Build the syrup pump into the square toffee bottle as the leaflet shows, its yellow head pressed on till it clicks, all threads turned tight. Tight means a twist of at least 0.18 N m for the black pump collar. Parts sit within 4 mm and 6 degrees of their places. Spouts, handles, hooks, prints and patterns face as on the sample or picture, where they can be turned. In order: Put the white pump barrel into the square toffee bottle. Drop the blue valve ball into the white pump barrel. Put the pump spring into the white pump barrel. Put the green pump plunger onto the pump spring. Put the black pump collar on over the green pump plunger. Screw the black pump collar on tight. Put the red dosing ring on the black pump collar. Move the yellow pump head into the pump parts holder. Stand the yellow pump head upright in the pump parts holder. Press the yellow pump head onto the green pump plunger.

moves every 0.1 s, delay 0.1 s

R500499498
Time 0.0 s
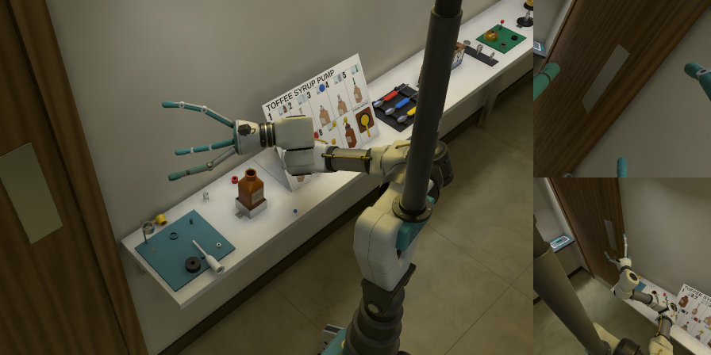C547 R451743499401507492491492599175t500404700i583548700m417548700e534810557

R501497498e500503496
R501493498e499506485
R501487497e499506475
R501479497e500502469
R501473497e501495467
R501467498e500488466
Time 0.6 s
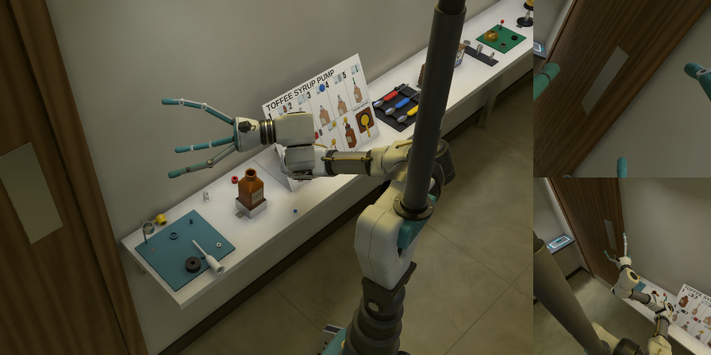C547 R451738499401507491491492599175t500404700i583548700m417548700e533811549

R501464498e499483467
R500465498e500481472
R500468499e502480476
R500470499e503480480
R500470499e503479481
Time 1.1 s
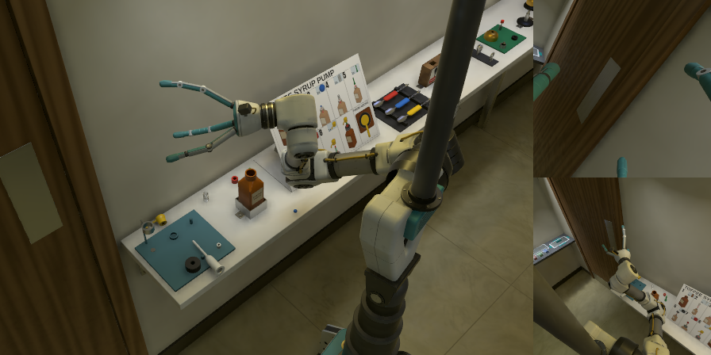C547 R452726499401507491491492599175t500404700i583548700m417548700e533803538

R500470498e503478482
R499470498e503477482
R500469498e503477483
R500470499e502476483
R500470499e501476483
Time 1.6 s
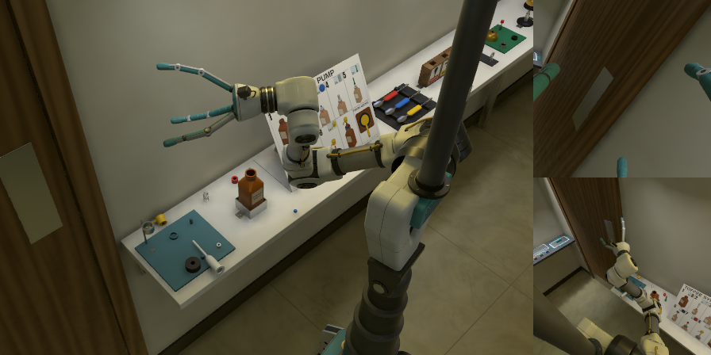C547 R451714499401507491491492599175t500404700i583548700m417548700e534794530

R500472498e502478484
R499471498e501476483
R500470498e501476482
R500470498e501476481
R500470498e500475479
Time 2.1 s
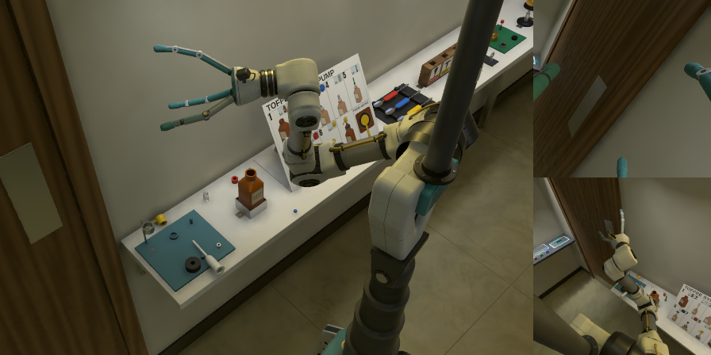C547 R451703499401507491491492599175t500404700i583548700m417548700e534784524

R500471498e501476479
R500473498e502477479
R500476499e504479484
R500482498e504484490
R500489498e503490495
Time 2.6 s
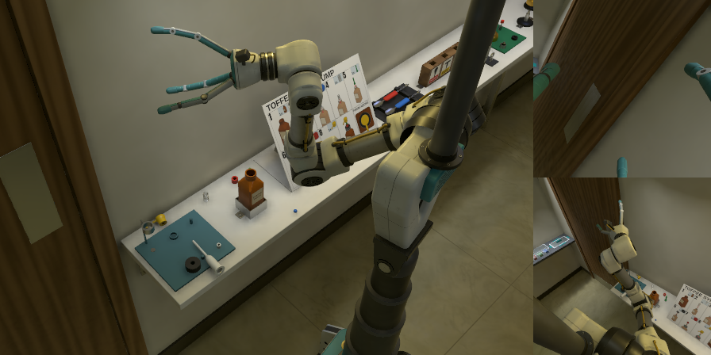C547 R451692499401507492491492599175t500404700i583548700m417548700e535776516

hold
hold
hold
hold
Re500498512
Re500496525
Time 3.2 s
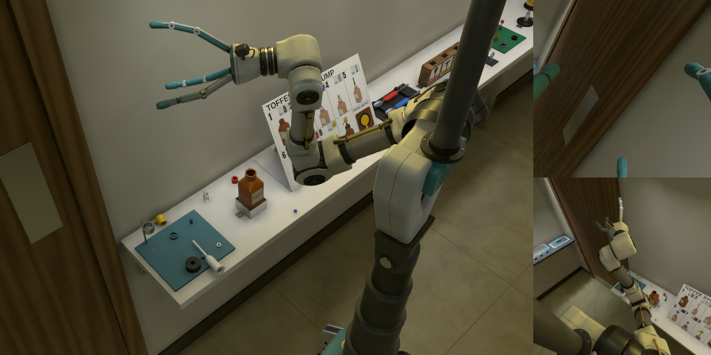C547 R451691499401507492491492599175t500404700i583548700m417548700e535775516

Re501494536
hold
Re501496520
R501498498
hold
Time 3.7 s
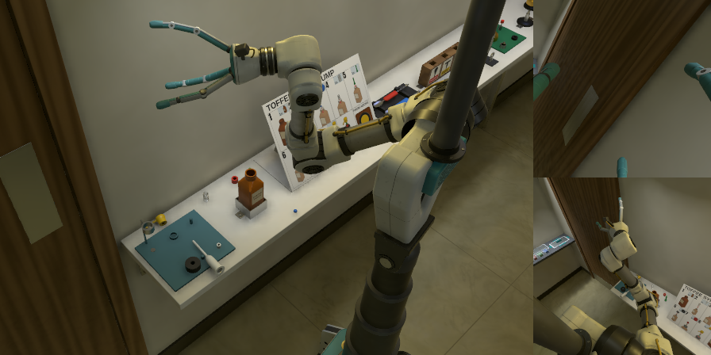C547 R451691499401507492491492599175t500404700i583548700m417548700e535773526

hold
hold
B495505500
B486516500
B475529500
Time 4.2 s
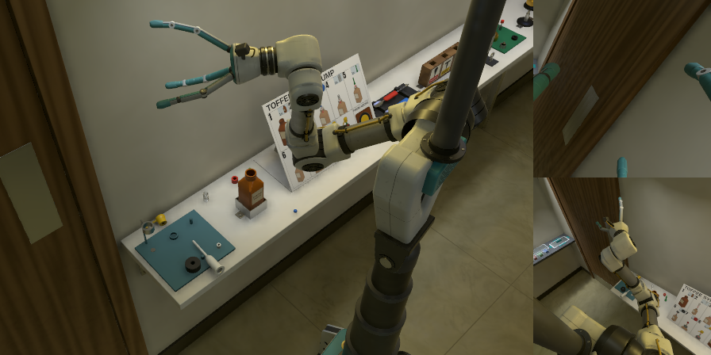C547 R451691499401507492491492599175t500404700i583548700m417548700e536773523

B468537500
B466539501
B470535501
B479524500
B490509500
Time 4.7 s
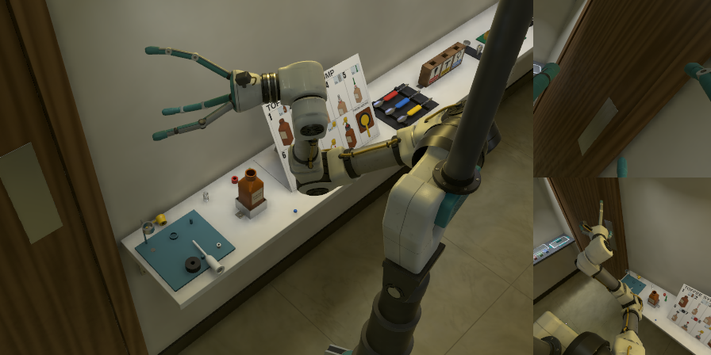C547 R451691471401507491491491599175t500404700i583548700m417548700e536772499

hold
hold
hold
hold
hold
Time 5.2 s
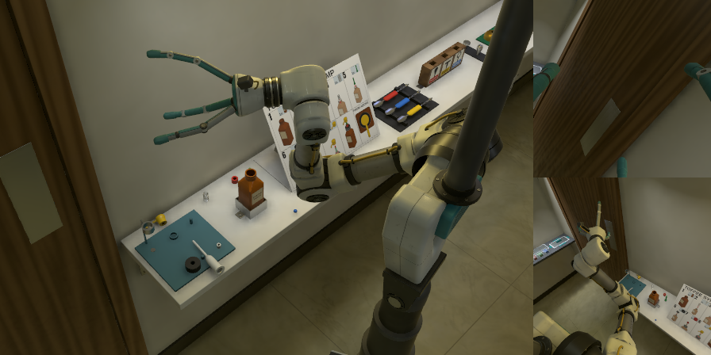C547 R454690475401507491491492599175t500404700i583548700m417548700e537773500

hold
hold
hold
hold
hold
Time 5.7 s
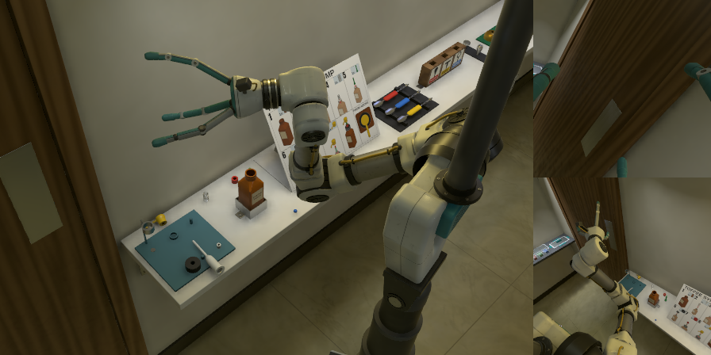C547 R452691472401507491491492599175t500404700i583548700m417548700e537773499

hold
hold
hold
R505510502504499498500t500505500i495497500m505497500e507501525
R509523507509498496500t500511500i491495500m509495500e515500551
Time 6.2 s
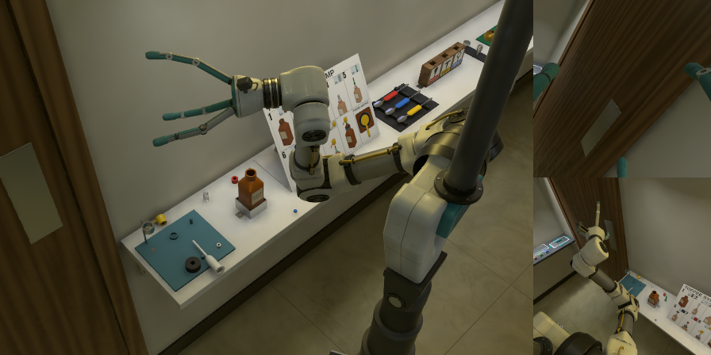C547 R453691473401507491491492599175t500404700i583548700m417548700e537773500

R514540514517497492500t500512500i490494500m510494500e525501571
R518553519522495489500t500511500i491495500m509495500e533505570
R520561521528493487500t500511500i490495500m510495500e537507563
R520565520531491485500t500511500i491495500m509495500e539506557
R519567518534488484500t500511500i491494500m509494500e539502554
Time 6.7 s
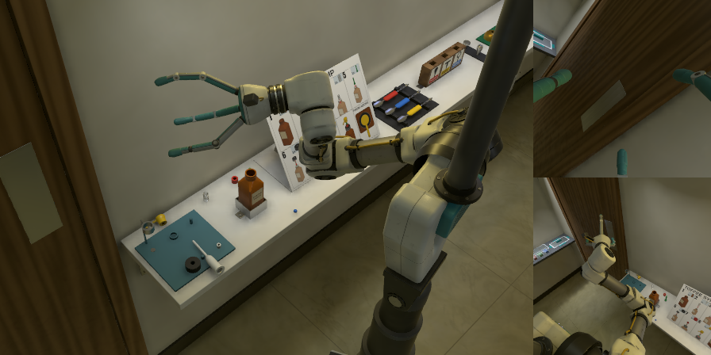C547 R458709479403521490484469594140t500424700i566539700m434538700e549775525

R517567517535486483500t500511500i491494500m509494500e538496552
R515568515537483482500t500511500i490494500m509494500
R513568513537480481500t500511500i490495500m510495500
R510568511537477481500t500511500i490495500m510495500
R508567510536475481500t500511500i490494500m510495500
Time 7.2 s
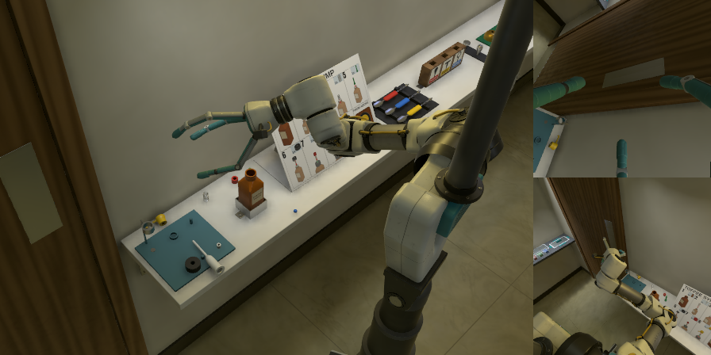C547 R465737485413548487456436563104t500442700i551529700m449529700e562772544

R506567508534473481500t500512500i490494500m510494500
R505566507533471481500t500512500i490494500m510494500
R504566506531468482500t500512500i490494500m510494500
R502566505529467482500t500512500i489494500m510494500
R501568504527465482500t500511500i489494500m511494500
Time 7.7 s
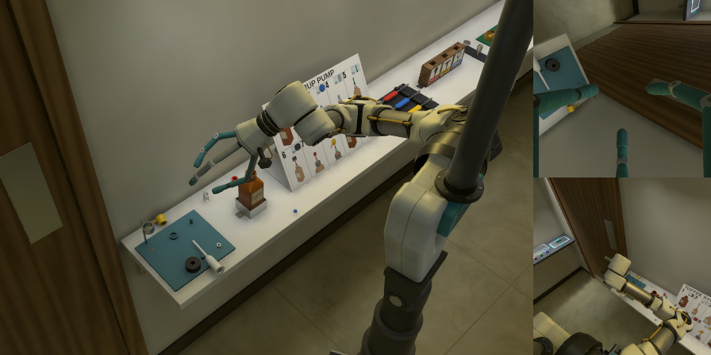C547 R469765489433573486426434509066t500462700i535520700m465520700e568765553

R500569503525464482500t500506500i495497500m505497500
R500571503523462482500t500503500i496497500m505497500
R500572502520461482500t500504499i495497499m505497499
R499573501517461483500t500509498i489494497m511494497
R498573501514462483500t500499500i499500500m501500500
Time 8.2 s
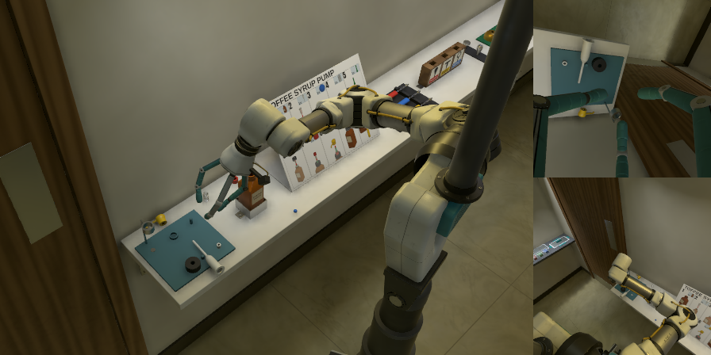C547 R470794491461591486422459452042t500473699i524514699m476514699e565760554

R498574500512464484500t500496501i503502501e483506484
R498574500510466485500e482510480
R498574499507468487500m498501500
R498571499505472489500m499500500
R498561499503479492500
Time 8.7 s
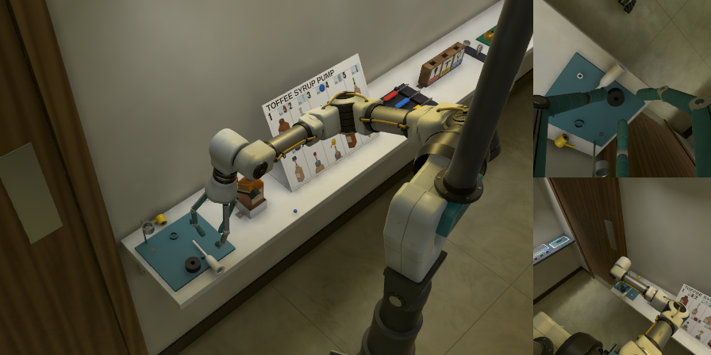C547 R471824491487598487448482417044t500471700i525514700m475515699e558763547

R499547498502486494500
R500529498502492497500
hold
hold
hold
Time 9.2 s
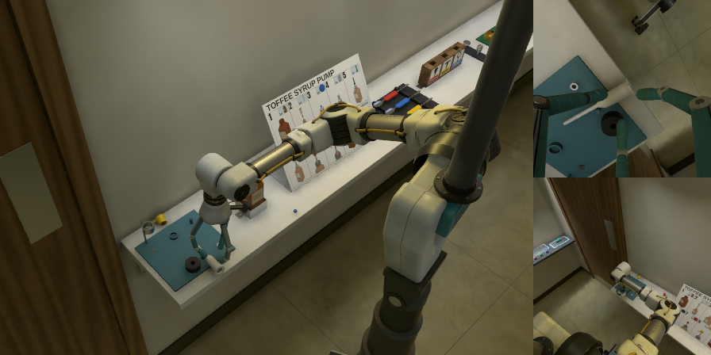C547 R471839491496599488461487409045t500471700i525514700m475514699e556766543

hold
hold
hold
R500499498
R500498497
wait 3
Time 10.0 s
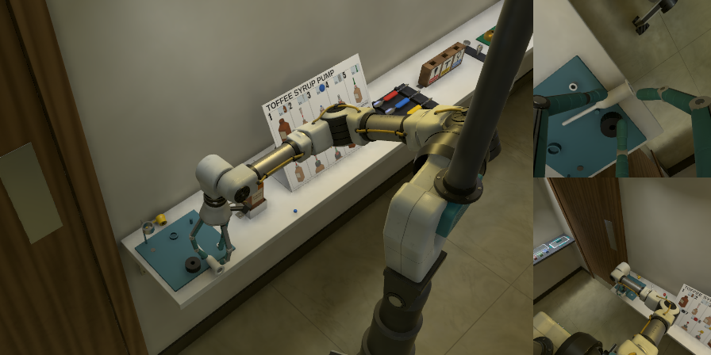C547 R471839491496599488461488409045t500471700i525514700m475514699e555766542

hold
R500509497499500500500
R500519496
R501528495
R500530495
R500526496500500500500
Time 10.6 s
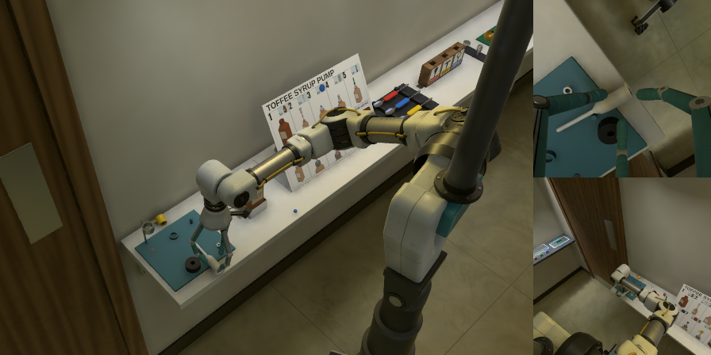C547 R471846490496599487461487409045t500471700i525514700m475514699e556769540

R500520497
R500512498
hold
hold
hold
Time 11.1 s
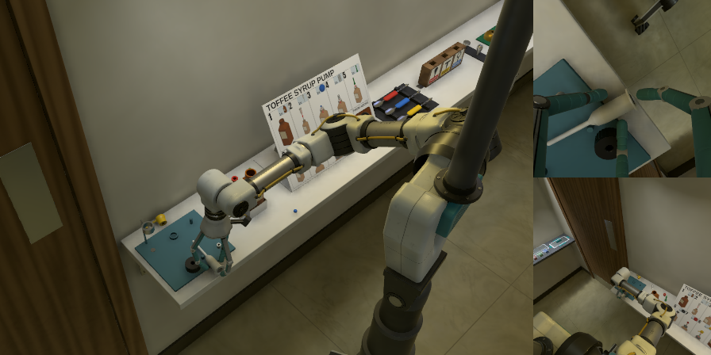C547 R471852489496599487461487409045t500471700i525514700m475514699e556771539

hold
Rt500503500i498499500m502499500
Rt500506500i496497500m504497500
Ri496497500
Rt500506500i496497500m504498500
Rt500506500i496498500m504498500
Rt500506500i496498500m504498500
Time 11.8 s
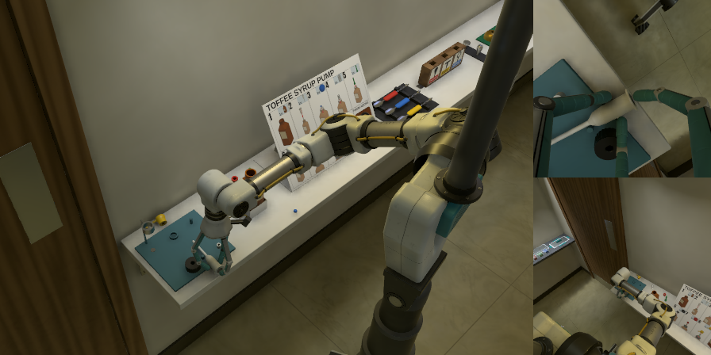C547 R471852489496599487461487409031t500479700i520511699m480511699e556771539

Rt500506500i496498500m504498500
Rt500501500i496498500m500499500
Ri496498500m500499500
Ri495497500
Rt500503499i498499499m503498499
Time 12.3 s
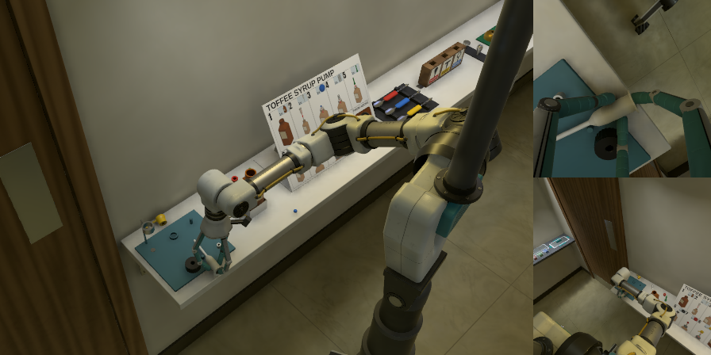C547 R471852489496599487461487409025t500482700i514508700m481511700e556771539

Rt500510497i493496497m511494497
Rt500515495i487492494m517490494
Rt500516494i485490493m519488492
Ri487491494m518487492
Rt500517494i487491494m520485491
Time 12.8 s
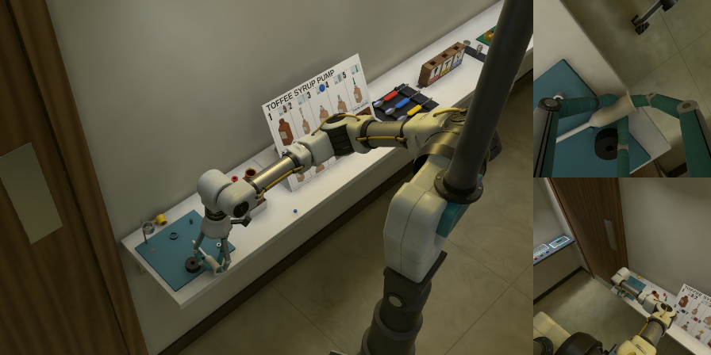C547 R471852489496599487461487409017t500485699i508506697m484511699e556771539

Rt500516495i488491495
Rm519484492
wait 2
R500485499499502501500i489491496m518483492
R501470499499506503500
R503453500498515509500
R507445501497523515500i494493497m518482491
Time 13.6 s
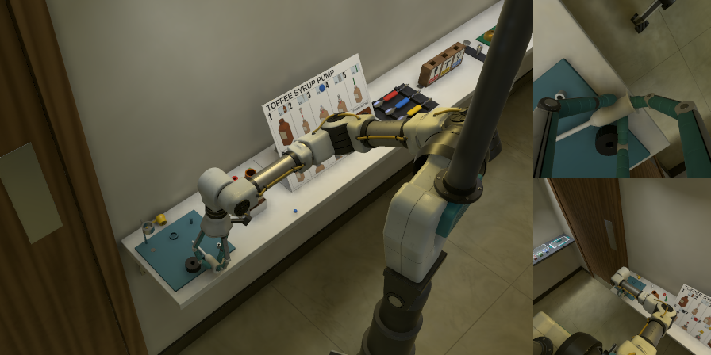C547 R471847489494599487458485410013t500485699i504503696m484511699e558770542

R509445501496528521500i500497499m517480491
R511449501496531524500i504502502m514478492
R511454501496531526500t499516494i504504502m513477492
R511459501495530526500
R511461502494529527500t499516494m514476491
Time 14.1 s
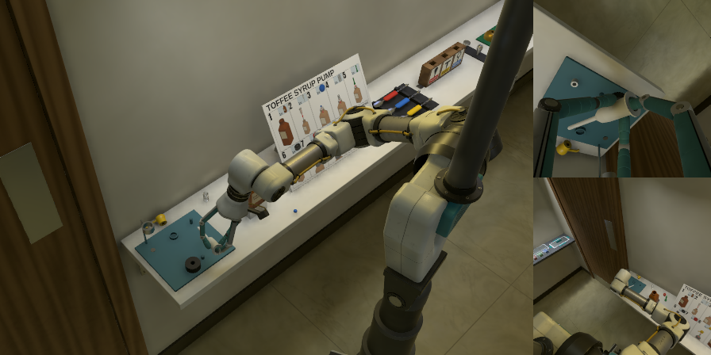C547 R472827491462592491435466432011t500485699i502501696m485511699e575776550

R511464503494529528500e544529498
R511466504493528528500e545532492
R511468505492527529500e545533487
R511468507491526530500t499517494i503500501m515479491
R512468509490525530500
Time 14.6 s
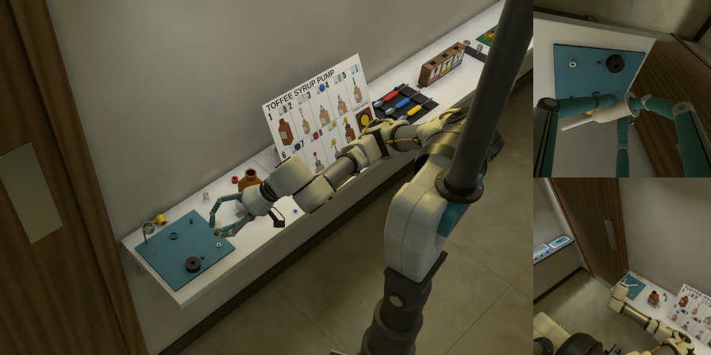C547 R474812494430571504433436463012t500485699i502502696m484510699e592788546

R513468511488524531500
R513468515486522532500t499518494i504500502m516479491
R514468520483520533500t499518494e559523481
R516467527479517533500t499518494e564514486
R518466539472512531500t499518494i504499501e571500499
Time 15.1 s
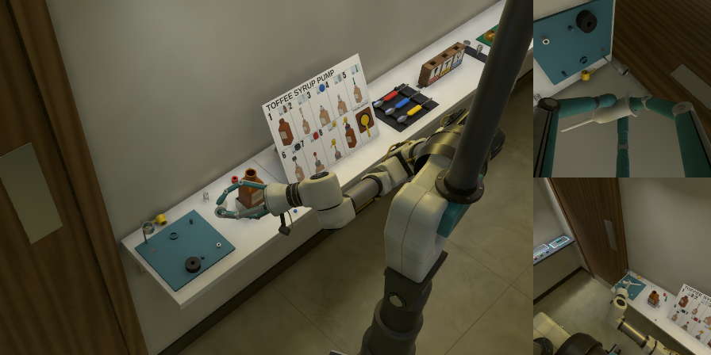C547 R478798501410540519458409495012t500485699i503503696m484510699e612799538

R521466549465505528500t499518494e578486512
R522468559460498520500t499518494e578465531
R522472563457491511500t499518494
R521474565456486503500t499518494
R521476565456485498500
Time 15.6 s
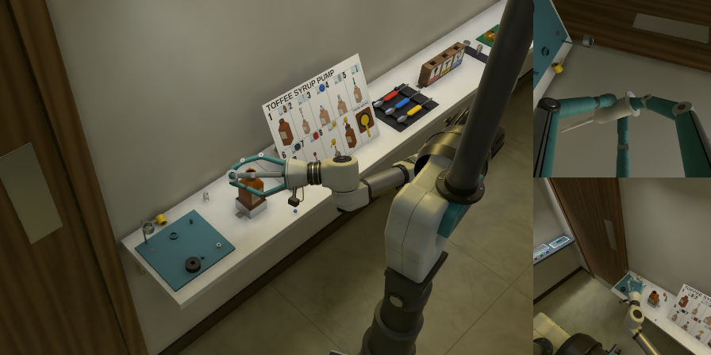C547 R485785521402520508485411542013t500485699i503503696m484510699e640786549

R522476567458486496500
R522478566461489496500
R520485558468494498500
R517494545477498500500
R511500526486500501500
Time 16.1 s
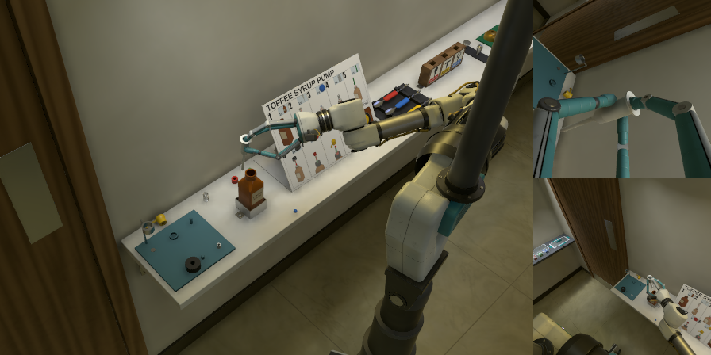C547 R493779544404521481472444578013t500485699i503503696m484510699e654757564

R506501512
hold
hold
hold
hold
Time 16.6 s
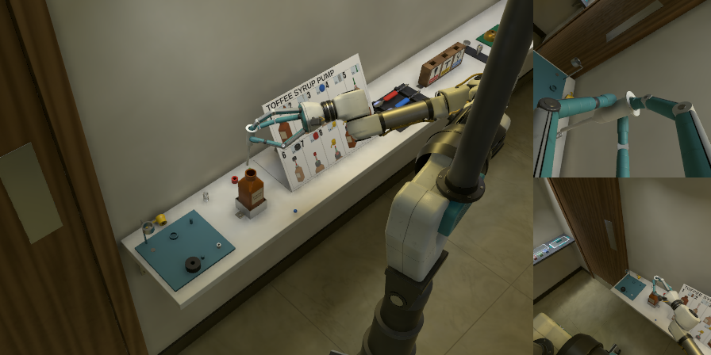C547 R496779549404518479473451583013t500485699i503503696m484510699e655756563

R498506496501500496500
R496515496502500491500
R496524496502500490500
R498530498502500492500
R500539498
R501545498
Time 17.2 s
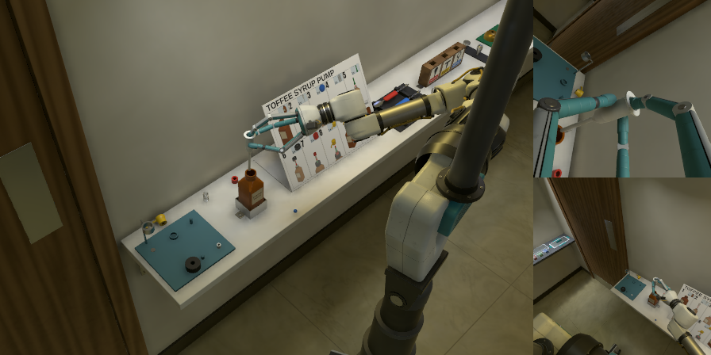C547 R495787549406527480468452582013t500485699i503503696m484510699e652754566

R500550498
R500550499
R500544498
R500535498
R500528498
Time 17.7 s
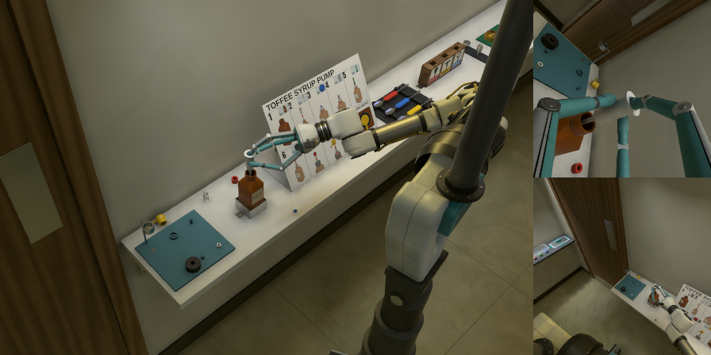C547 R495806549406528480468452582013t500485699i503503696m484510699e651765561

R500523499
R500516498
hold
hold
hold
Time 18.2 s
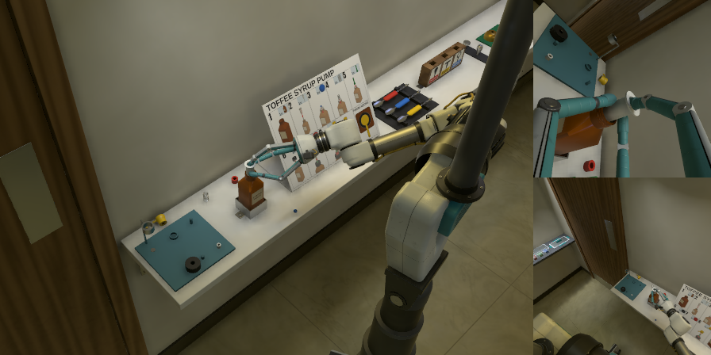C547 R495813548406528480468452582013t500485699i503503696m484510699e650769559

hold
Rt499513496i503498501m514486494
Rt500505498i501499500m504495498
Rt500499500i500501500m499500500
Rt500499500i501501500m498500500
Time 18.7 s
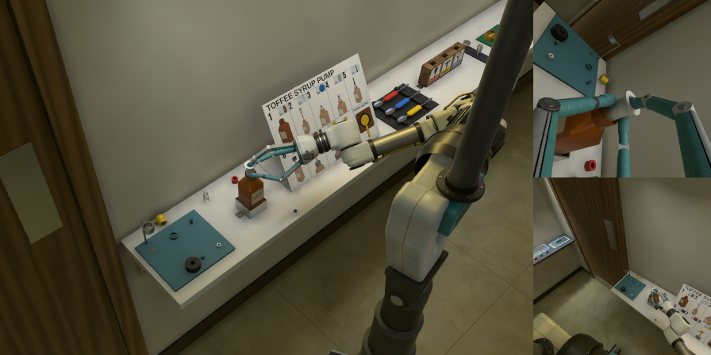C547 R495813548406528480468452582014t500484699i503503696m484512699e650769559

Rt500498500i503502500m498500500
Rt500498500m498500500
Rt500495500i509504501m495502500
Rt500490500i517509502m491504500
Ri516509502
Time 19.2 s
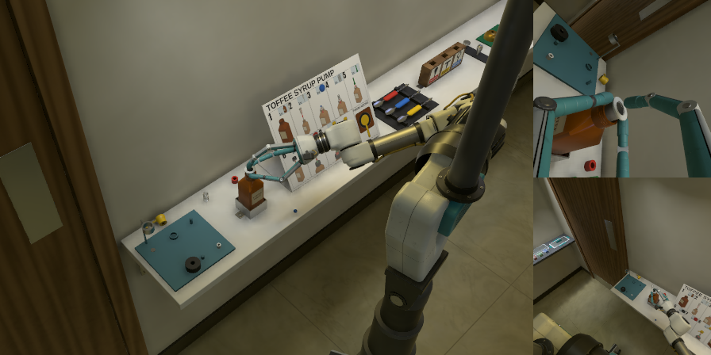C547 R495813548406528480468452582031t500476699i513508697m477514699e650769559

Ri511506502
Rm500499500
Ri502501501m502499500
hold
Ri501500500
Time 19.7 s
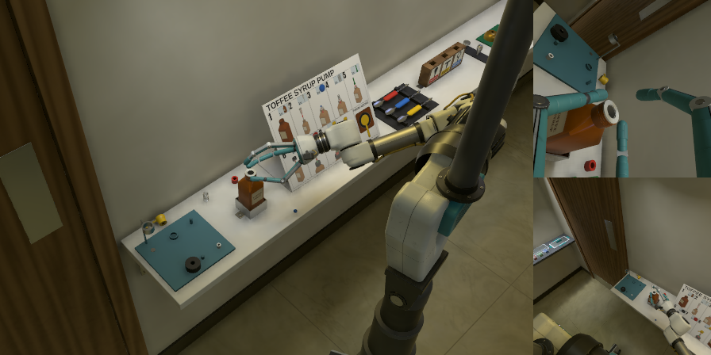C547 R495813548406528480468452582045t500471699i525514699m475515699e650769559

hold
Ri501500500
hold
R501497499t500502500i498499500m501499500
R503489499499500498500t500507500i493496500m506496500
R507481499497501496500t500501500i497499500m502498500
R515482498494503490500t500510497i487493496m513492496
R524490496490505484500t500503500i498499500m502499500
R531499494487508477500t500502501i498499501m502499501
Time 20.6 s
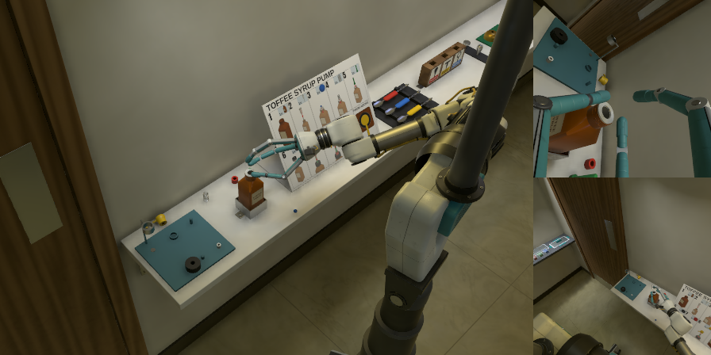C547 R497810548408533480467457584024t500480697i515509697m484509697e652760563

R535505494484511471500t500500502m499501502e506437522
R536509494483514468500t500507498i490494497m510494497e502444518
R535511494482517466500t500501500i500500501m501500500e500455514
R534512492483519466500t500499501i503501501m498501501e495472509
R531513491485520466500e489484508
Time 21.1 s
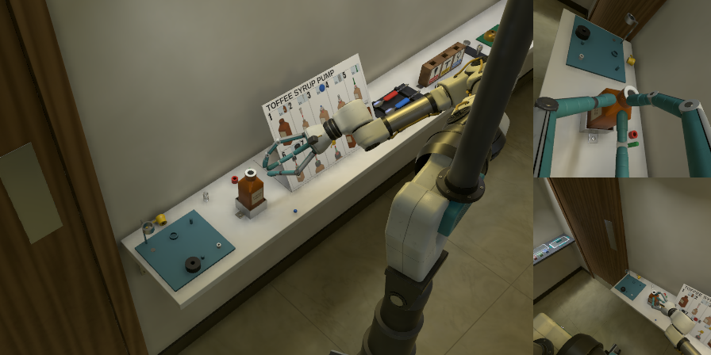C547 R511814548423561484472489595019t500483699i513508699m487508698e653742569

R527515491487521466500i502501500
R524517492488523466500
R520521493490525467500
R518524493492526467500
R514528494495527468500
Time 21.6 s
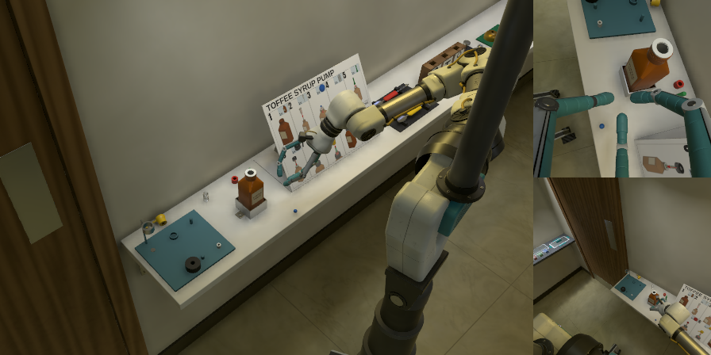C547 R522823545452587490503513599025t500481700i516510699m484509699e643743572

R511531495497528469500
R507537496500528469500e441521504
R504540496502527471500e440523500
R501540497503522476500
R500536497503517483500
